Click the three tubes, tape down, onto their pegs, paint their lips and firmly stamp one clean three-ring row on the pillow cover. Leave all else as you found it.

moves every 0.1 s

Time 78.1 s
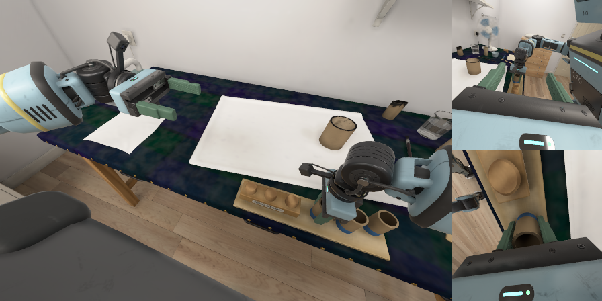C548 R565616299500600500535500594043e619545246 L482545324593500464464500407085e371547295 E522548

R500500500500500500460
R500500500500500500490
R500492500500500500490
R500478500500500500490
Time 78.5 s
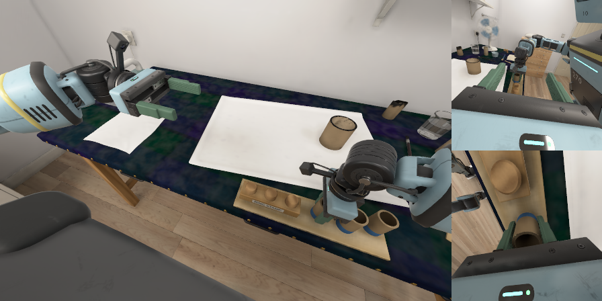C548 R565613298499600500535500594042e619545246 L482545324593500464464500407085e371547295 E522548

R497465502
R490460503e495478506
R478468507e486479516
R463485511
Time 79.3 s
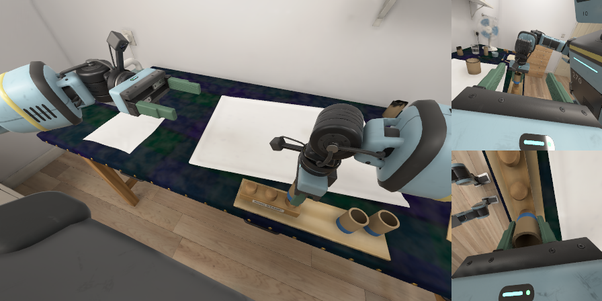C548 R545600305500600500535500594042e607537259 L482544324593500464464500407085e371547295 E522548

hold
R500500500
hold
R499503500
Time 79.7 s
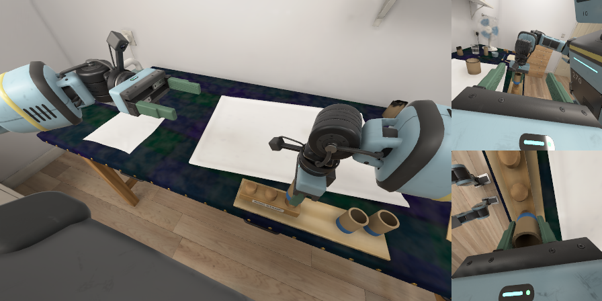C548 R545600305500600500535500594042e607537259 L482544324593500464464500407085e371547295 E522548

R497508499
R497511499
R498512500
R499512500
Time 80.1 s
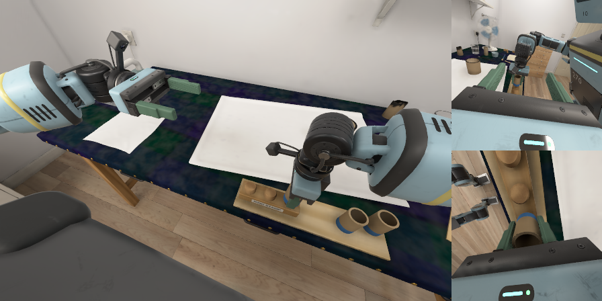C548 R544605305500600500535500594042e606539260 L482544324593500464464500407085e371547295 E522548

R499513500
R500511500
R500510500
R500512500
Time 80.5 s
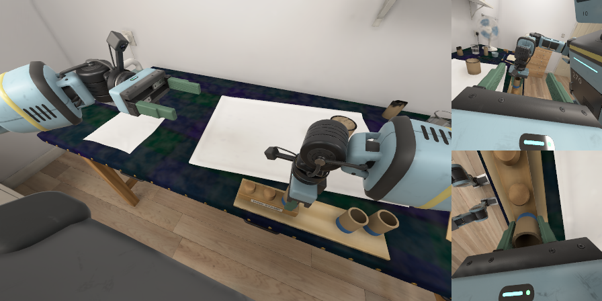C548 R544608305500600501535499594042e606542261 L482544324593500464464500407085e371547295 E522548

R500516500
R500517500
hold
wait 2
R500509500
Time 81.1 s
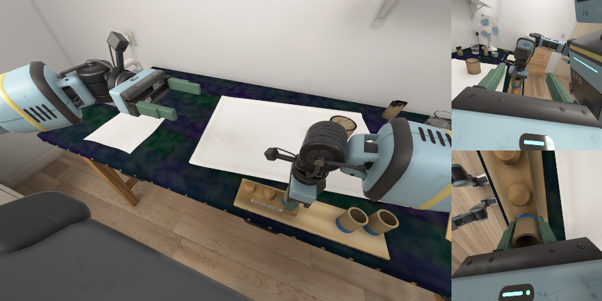C548 R544609305499600501535500594042e606543261 L482544324593500464464500407085e371548295 E522548

R500504500
R500498500
R500493500
R500493500
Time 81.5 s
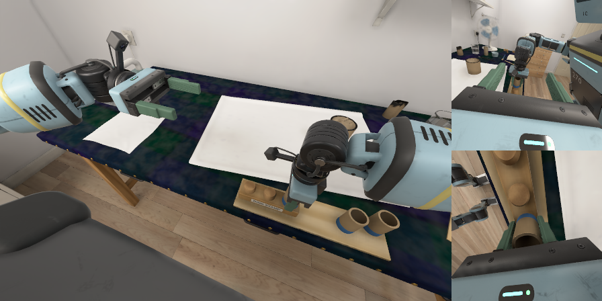C548 R544608304500600500535500594042e606542260 L482544324593500464464500407085e371547294 E522548

R500496500
hold
hold
R500503500
R500506500
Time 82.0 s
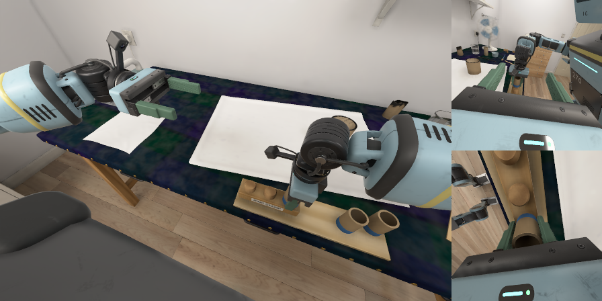C548 R544608305500600500535500594042e606542260 L482544324593500464464500407085e371547295 E522548

R500506500
hold
hold
R500501499500500500532
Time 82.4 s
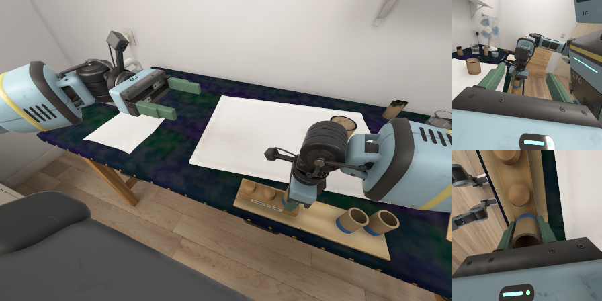C548 R544609305499600500535500594042e606542260 L482544324593500464464500407085e371547295 E522548

hold
hold
hold
hold
hold
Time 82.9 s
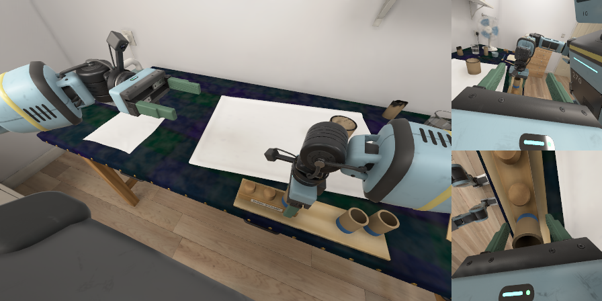C548 R544609304499600500535500594074e606543260 L482544324593500464464500407085e371547295 E522548

R500497500
R500483501e500487500
R502468500
R513464496
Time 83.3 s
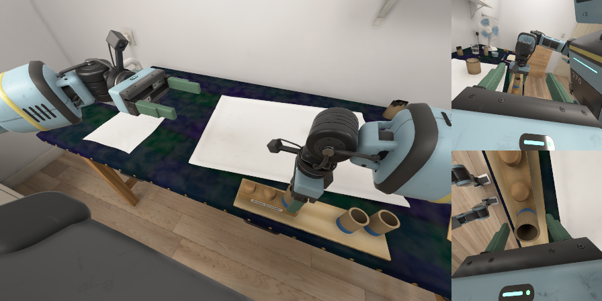C548 R545600304499600501535500594074e606538260 L482544324593500464464500407085e371547294 E522548

R527470491
R541484486499500499500
R549496482
R552502481
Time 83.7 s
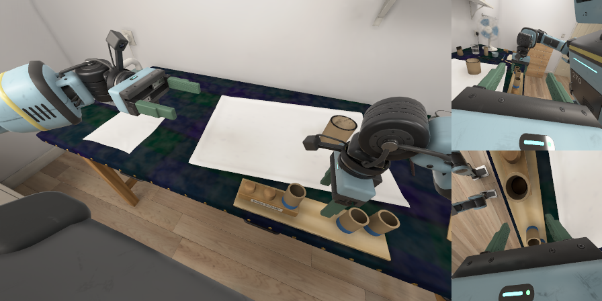C548 R563594298500600500535500594074e617534248 L482544324593500464464500407085e371547294 E522548

R552504482e528502460
R543506485e521501466
R531507489
R516505494
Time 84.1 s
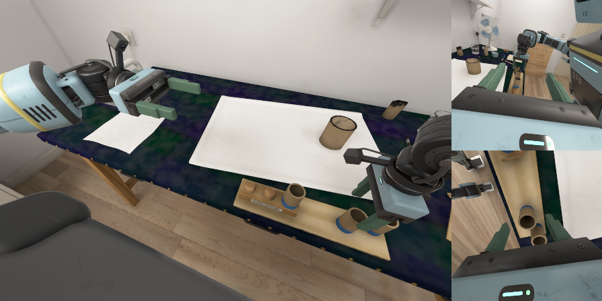C548 R580597292500600500535500594074e627536233 L482544324593500464464500407085e371547295 E522548

R505502498
hold
R500500500
R501502500
R503509499
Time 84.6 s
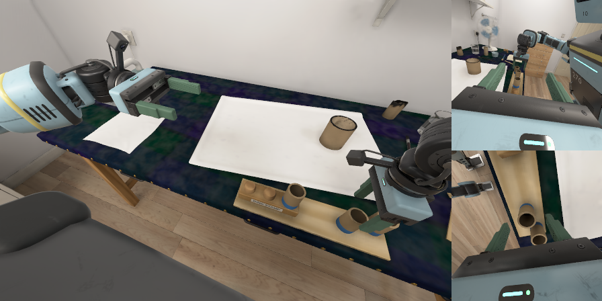C548 R580597292500600500535500594074e628536232 L482544324593500464464500407085e371547295 E522548

R505517498
R504521498
R502521499
R500520500
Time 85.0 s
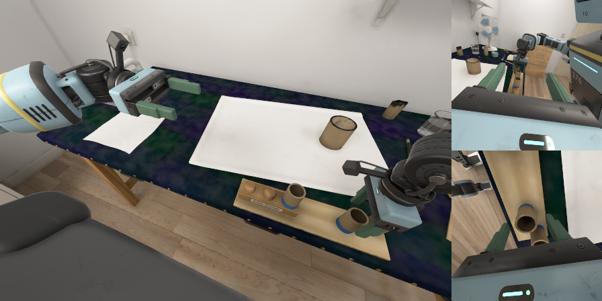C548 R582605291500600500535500594074e628540232 L482544324593500464464500407085e371547295 E522548

R500519500
R500518500
R500517500
R500511500
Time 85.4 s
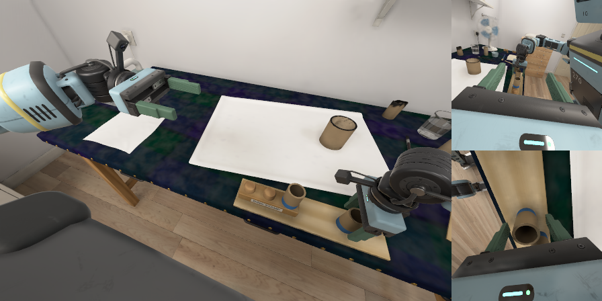C548 R582613291500600500535500594074e628544232 L482544324593500464464500407085e371547295 E522548

hold
hold
hold
R498500501500499500500
R496500502
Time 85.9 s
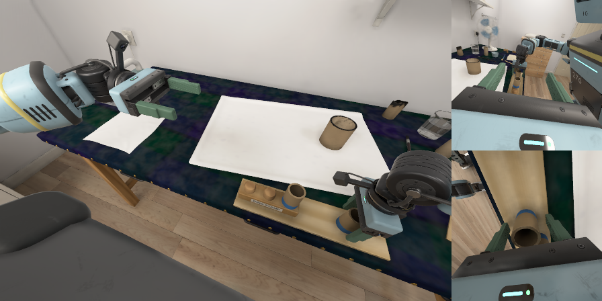C548 R581614291500600500534500594074e628545233 L482544324593500464464500407085e371547295 E522548

hold
hold
hold
R499500500500500501460
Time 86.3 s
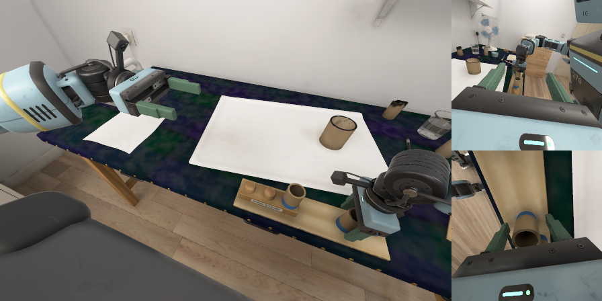C548 R581614292500600500534500594074e627545233 L482544324593500464464500407085e371547295 E522548

R499500500500500501460
R500500500500500500460
R500500500500500500460
R500500500500500500460
R500500500500500500490
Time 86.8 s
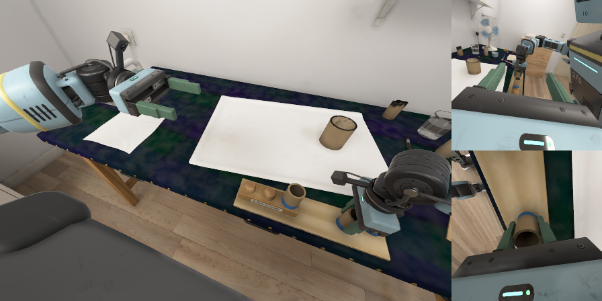C548 R580614292500600500534500594042e628545233 L482544324593500464464500407085e371547295 E522548

R500491500500500500490e500493500
R500475500500500500490e500485500
R501460501
R501451500
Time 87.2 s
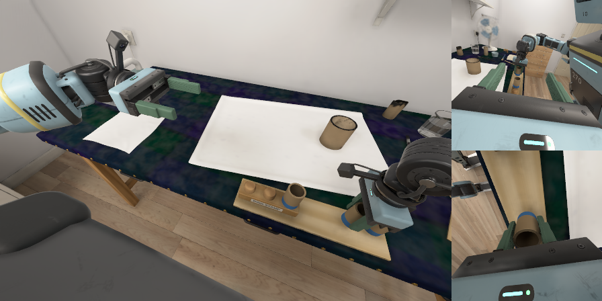C548 R580604292500600500534500594042e628539232 L482544324593500464464500407085e371547295 E522548

R495450502
R484458506
R470472511e485482523
R458488515
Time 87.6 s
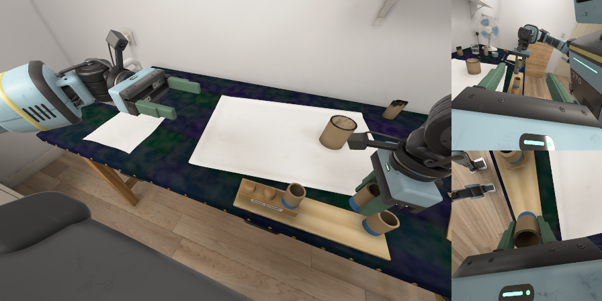C548 R574587294500600500534500594042e625531237 L482544324593500464464500407085e371547295 E522548

R450498518
R448501518
R448500519
R448500518e463496535
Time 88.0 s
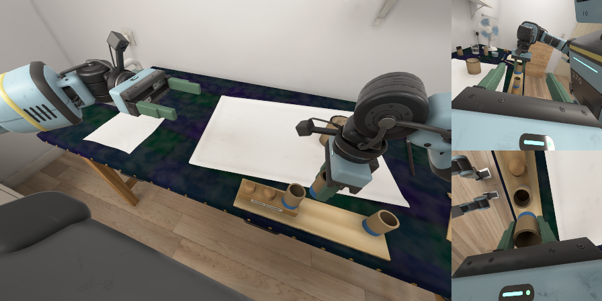C548 R552586302500600499534501594042e611530254 L482544324593500464464500407085e371547295 E522548

R450501518
R452502517
R462509513
R481519506
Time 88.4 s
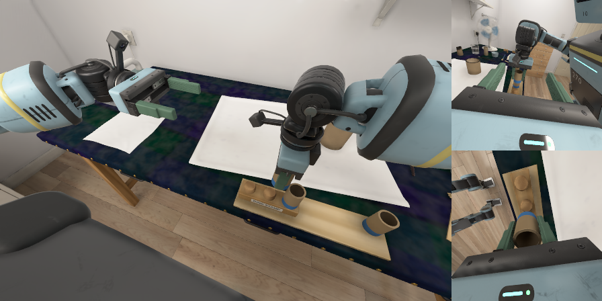C548 R532588309500600499534501594042e596530266 L482544324593500464464500407085e371547295 E522548

R495526502
R500527500
R501521500
hold
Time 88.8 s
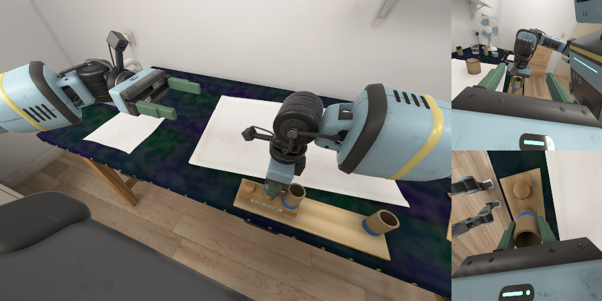C548 R531598309500600500534501594042e595536268 L482544324593500464464500407085e371547295 E522548

R500502500
hold
hold
R499505501
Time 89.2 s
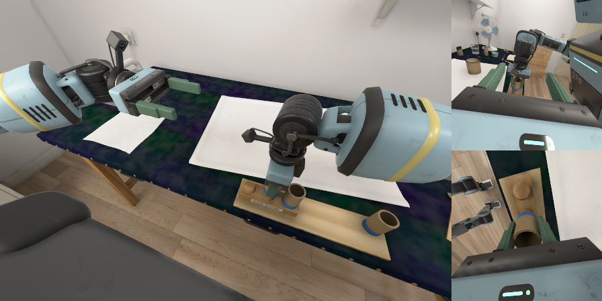C548 R531599309500600500534500594042e595536268 L482544324593500464464500407085e371547295 E522548

R499510502
R499512501
R500512500
R500512500
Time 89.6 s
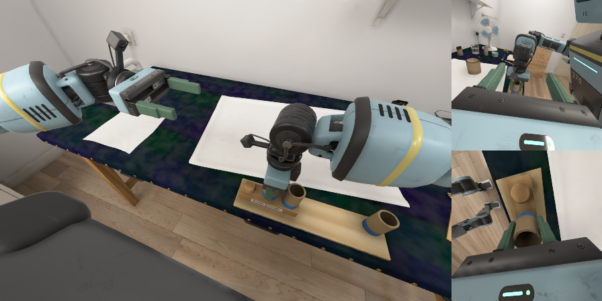C548 R531604310500600500534500594042e594539268 L482544324593500464464500407085e371547295 E522548

R500511500
R499510500
R500510500
R500513500
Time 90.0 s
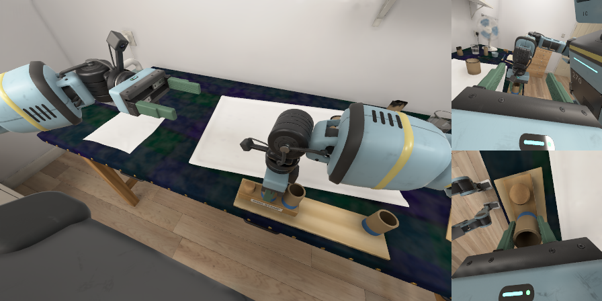C548 R531607310500600500534500594042e594541269 L482544324593500464464500407085e371547295 E522548

R500516500e500505500
R499517500
hold
hold
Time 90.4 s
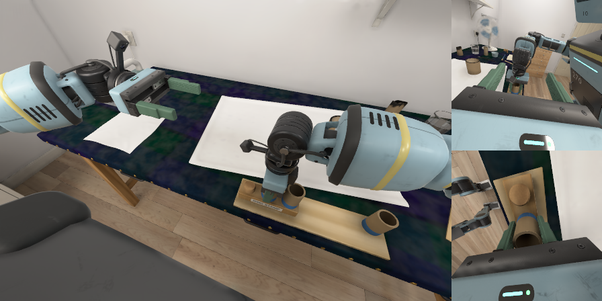C548 R531608310500600500534500594042e594541269 L482544324593500464464500407085e371547295 E522548

hold
R500507500
R500502500
R500497500
R500493500
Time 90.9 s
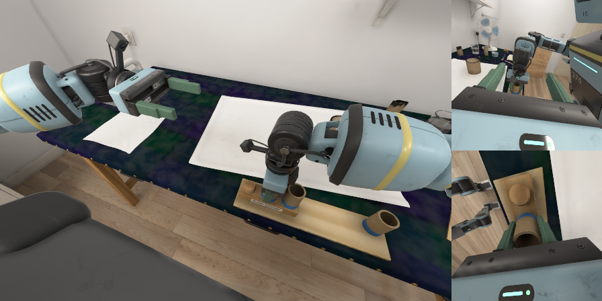C548 R530607310500600500534500594042e594540268 L482544324593500464464500407085e371547294 E522548

R500492500
hold
hold
hold
R500504500
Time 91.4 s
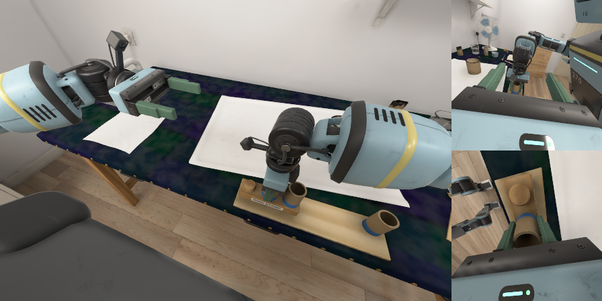C548 R531606310500600500534500594042e594539268 L482544324593500464464500407085e371547295 E522548

R500507500
R500505500
R500501500
hold
hold
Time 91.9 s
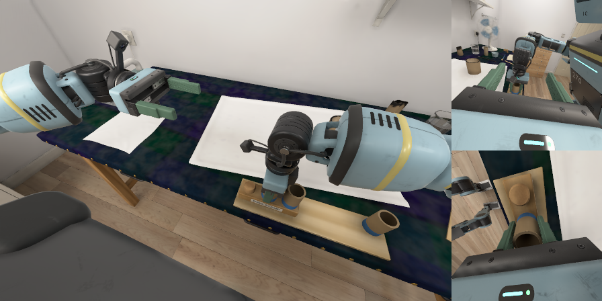C548 R531608310500600500534500594042e594541268 L482544324593500464464500407085e371547295 E522548

R500500500500500500532
hold
hold
hold
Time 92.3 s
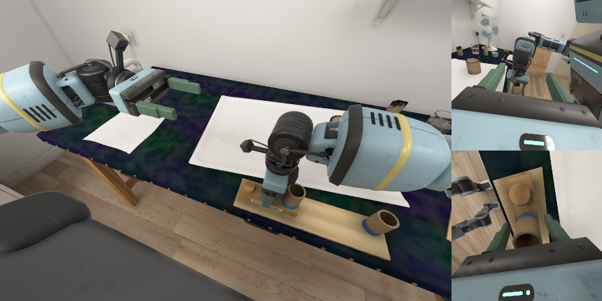C548 R531608310500600500534500594074e594541268 L482544324593500464464500407085e371547295 E522548

hold
hold
R500492500
R500476500
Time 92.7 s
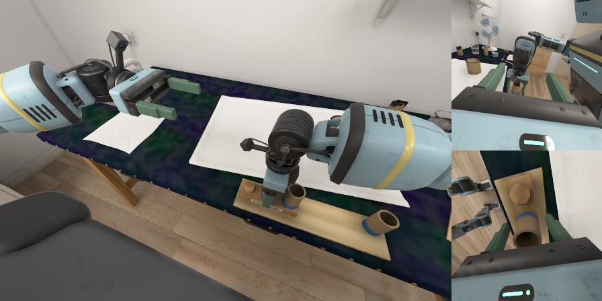C548 R531605310500600500534500594074e594540268 L482544324593500464464500407085e371547295 E522548

R507465498
R518465494
R533475491
R545489487e534491474
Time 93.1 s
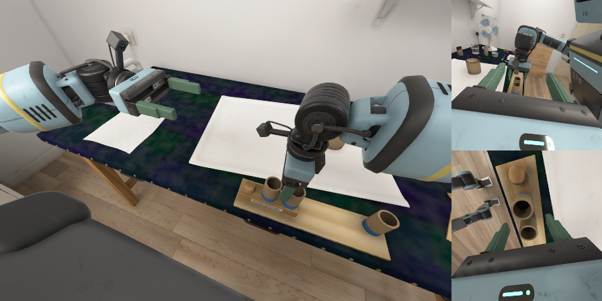C548 R541592307500600500534500594074e601533264 L482544324593500464464500407085e371547295 E522548

R551500485
R553502485
R553502485
R553501484
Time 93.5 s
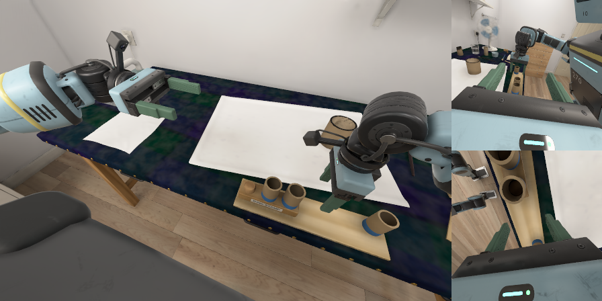C548 R563593300499600500534500594074e617533249 L482544324593500464464500407085e371547295 E522548

R552501484500501499500
R552501485e524500462
R552502485e521501462
R553501485e519502461
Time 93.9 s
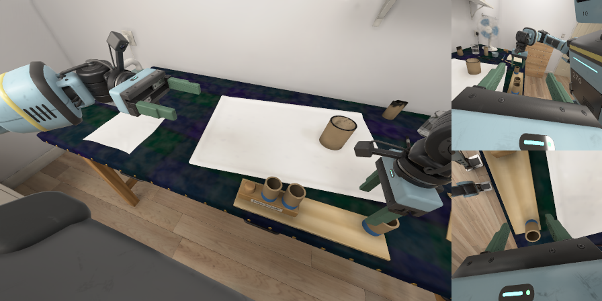C548 R586594293500600501535499594074e628534232 L482544324593500464464500407085e371547295 E522548

R547504486
R535509490
R520510494
R508506498
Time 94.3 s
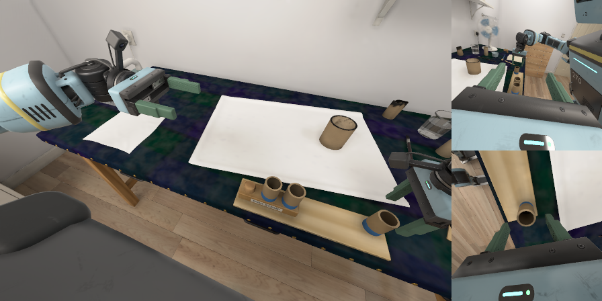C548 R599596290500600501535500594074e632536221 L482544324593500464464500407085e371547295 E522548

hold
hold
hold
R499512500
R499524500499500500500
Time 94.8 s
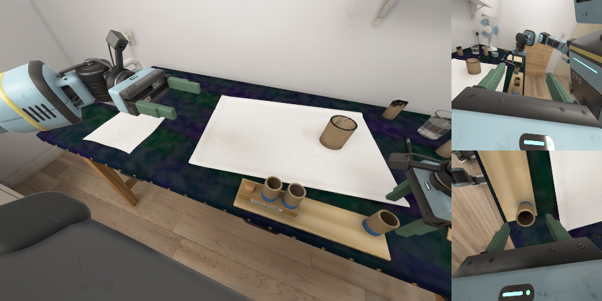C548 R599598290500600501535499594074e632537221 L482544324593500464464500407085e371547295 E522548

R499528500
R500526501
R500525500
R500523499e499507502
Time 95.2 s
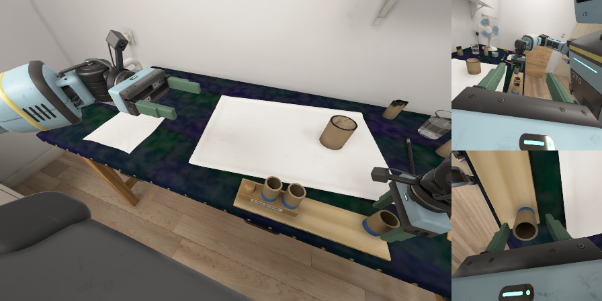C548 R598610290500600499535501594074e632542223 L482544324593500464464500407085e371547295 E522548

R500514500e499503502
R500505500e500501500
Re500500500
hold
